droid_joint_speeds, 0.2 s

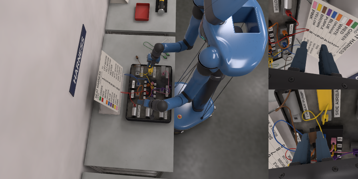R joints -30 0 126 -1 -107 -59, 419 -25 238, 29 14 -95, -96 5 -28, 17. L joints 37 7 128 46 -108 -106, 483 333 352, 62 -38 -68, 76 8 65, 28. Torso joints 845. Base. Camera 442 952 1986, 5 -40 -91, -100 -3 -4

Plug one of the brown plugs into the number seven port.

[-0.13, 0.16, -0.19, 0.92, 0.31, 0.63, 1.00, 0.00, 0.00, 0.00, 0.00, 0.00, 0.00, 0.71, 0.000, 0.000, 0.000, 0.00]
